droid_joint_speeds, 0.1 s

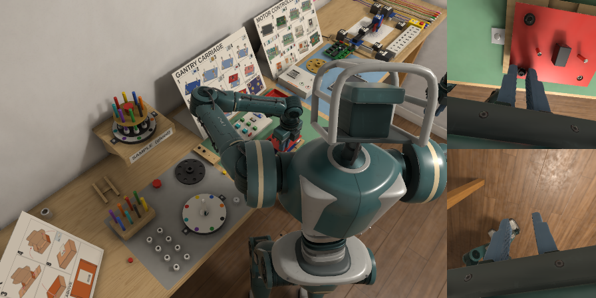R joints 101 73 -104 77 -86 88 -159, 458 -520 975, 0 1 -100, -30 -95 -1, 30. L joints 90 28 -101 118 84 -81 -50, 354 65 913, 1 1 -100, 64 -77 0, 14. Torso joints 401. Base. Camera -473 318 1946, 62 -2 -78, -3 -100 0

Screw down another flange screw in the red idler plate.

[-0.05, 0.00, -0.02, 0.00, 0.00, -0.06, 0.00, 0.72, -0.13, 0.02, 0.06, -0.01, -0.09, -0.03, 2.16, 0.87, 0.023, 0.000, 0.000, 0.00]
